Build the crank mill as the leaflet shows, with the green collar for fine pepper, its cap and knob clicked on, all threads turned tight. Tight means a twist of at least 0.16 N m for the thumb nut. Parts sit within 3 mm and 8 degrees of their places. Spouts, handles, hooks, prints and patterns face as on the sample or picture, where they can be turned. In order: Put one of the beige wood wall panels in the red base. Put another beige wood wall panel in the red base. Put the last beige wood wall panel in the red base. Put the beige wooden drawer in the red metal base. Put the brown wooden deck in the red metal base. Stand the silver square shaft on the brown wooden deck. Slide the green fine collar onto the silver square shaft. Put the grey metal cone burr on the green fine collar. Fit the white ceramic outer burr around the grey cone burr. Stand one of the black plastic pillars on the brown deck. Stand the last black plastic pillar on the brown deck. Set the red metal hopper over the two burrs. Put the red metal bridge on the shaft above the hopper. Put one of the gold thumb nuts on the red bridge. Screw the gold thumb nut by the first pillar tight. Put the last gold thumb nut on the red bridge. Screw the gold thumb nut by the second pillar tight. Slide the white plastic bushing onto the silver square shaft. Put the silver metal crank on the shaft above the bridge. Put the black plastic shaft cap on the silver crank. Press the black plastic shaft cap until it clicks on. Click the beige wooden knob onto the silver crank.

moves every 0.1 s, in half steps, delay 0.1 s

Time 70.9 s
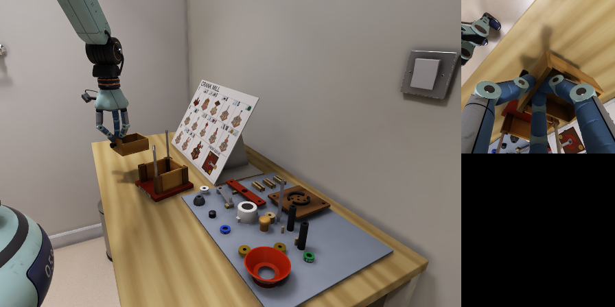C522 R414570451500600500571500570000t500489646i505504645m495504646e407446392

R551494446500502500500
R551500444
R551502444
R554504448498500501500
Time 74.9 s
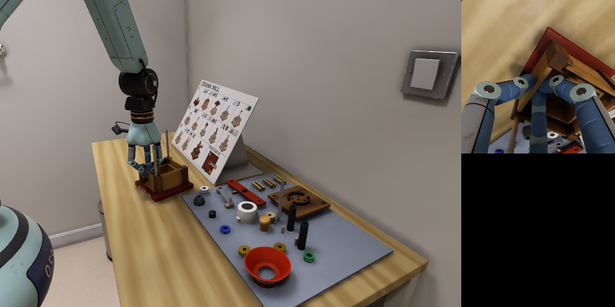C522 R442588429501600500573500569002t500488647i506505645m494504646e425449390

R500500500t500495500i504502500m496502500
Rt500490500i509504501m489505500
Rt500490500i509504501m489505500
Rt500497500
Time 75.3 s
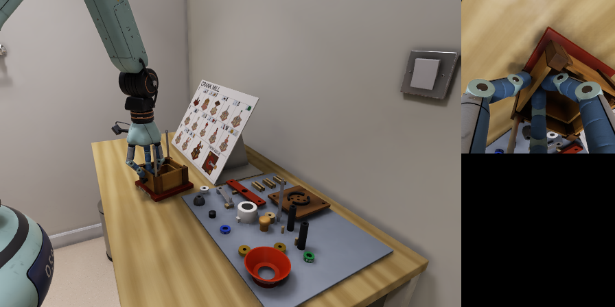C522 R442588429501600500573500569017t500480647i512508646m488508646e425449389

Ri505502501m496502500
R500490500t500491500i515508501m488506501
R500476500t500479500i527515499m480511500
R500452500t500480500i523513499
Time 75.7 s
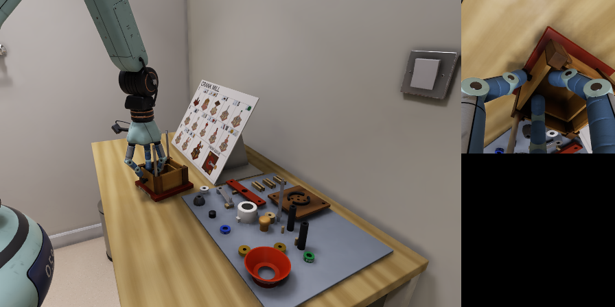C522 R442586429501600500573500569037t500473647i522513647m478513647e425449389

R500428500i514507500
R500410500i503501501m495503500
R500402500i498499501
R514406498498502501500
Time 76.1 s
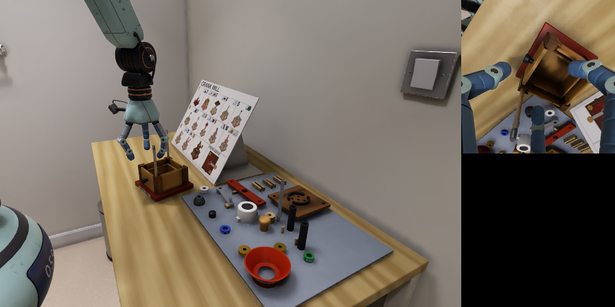C522 R442570429501600500573499569072t500457647i540523647m463521647e421441380

R538418494498504501500
R565446488500508500500
R589478484500514500500
R603500484500516500500
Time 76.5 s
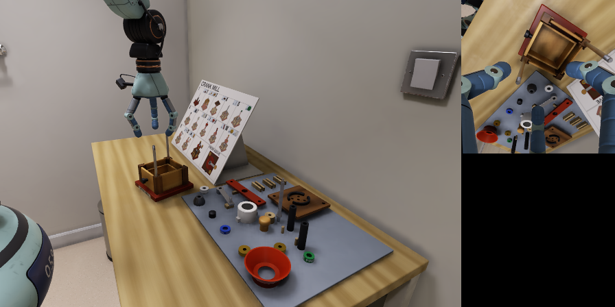C522 R452555427501600500576499565071t500457647i538522647m463521647e419435370

R603510484500516500500
R603514482500516500500
R603518482499518498500
R603520482499518498500
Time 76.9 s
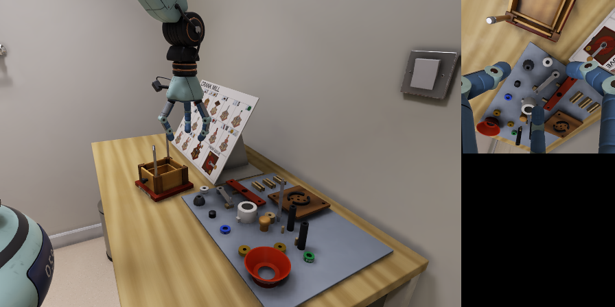C522 R475557423500600500583500555071t500457647i538522647m463521647e429439371

R601520482499516498500
R603522482500516500500
R603524482500516500500
R603524482499516498500
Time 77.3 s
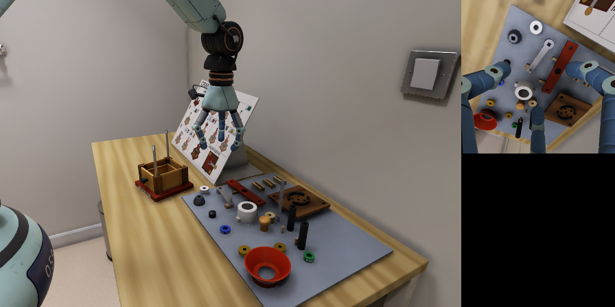C522 R497562419499600500590501544071t500457647i538522647m463521647e441447373

R601524482499516498500
R599528483501516498500
R599532483501516498500
R599534483499518498500
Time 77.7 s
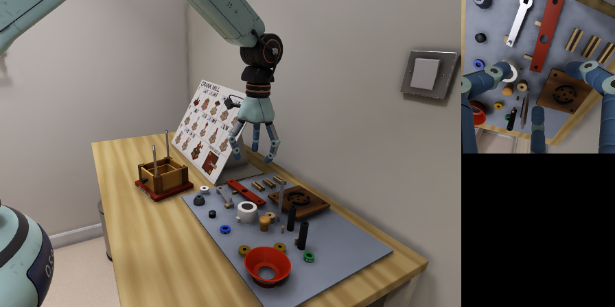C522 R519568415500600500594501533071t500457647i538522647m463521647e455459374

R597538483499518498500
R593546484501516498500
R585552485501514498500
R567554487499512498500
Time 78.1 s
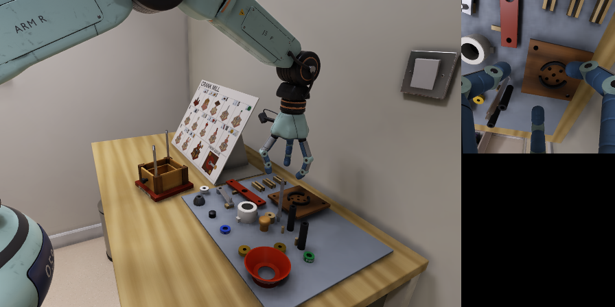C522 R540576411500600500598500521071t500457647i538522647m463521647e468476374

R546552493499508498500
R526542497501504498500
R512532499502502499500
R504518499
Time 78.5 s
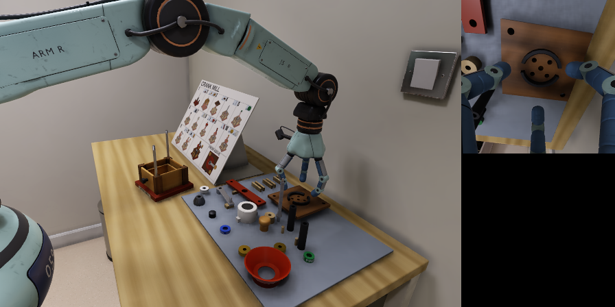C522 R549587409500600500599500516071t500457647i538522647m463521647e475492374

hold
hold
hold
hold
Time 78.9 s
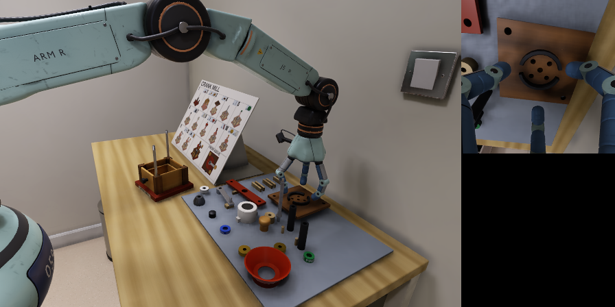C522 R549588409500600500599500515071t500457647i538522647m463521647e476494374

R500512506
R499526511499502498500
R498530509
R499524502
